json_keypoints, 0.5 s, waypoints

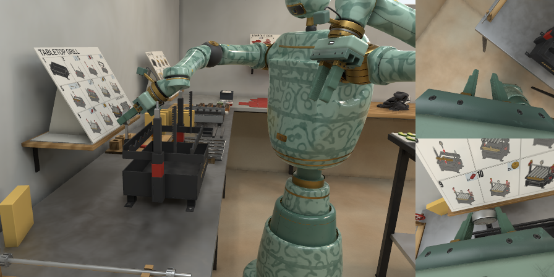R 712 -63 256, 68 -39 -62, -50 -87 -1, 47. L 397 431 388, 39 2 -92, -10 -99 -7, 28. Base. Camera 916 980 484, -41 -87 -27, -91 42 3
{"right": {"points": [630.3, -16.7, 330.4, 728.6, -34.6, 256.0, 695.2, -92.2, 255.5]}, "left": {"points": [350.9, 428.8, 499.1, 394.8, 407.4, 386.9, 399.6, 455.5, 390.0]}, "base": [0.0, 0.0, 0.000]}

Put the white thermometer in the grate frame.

{"right": {"points": [630.2, -16.6, 319.3, 726.1, -38.7, 244.9, 697.6, -87.8, 244.5]}, "left": {"points": [350.9, 428.8, 499.0, 394.8, 407.5, 386.8, 399.6, 455.6, 390.0]}, "base": [0.0, -0.1, 0.000]}
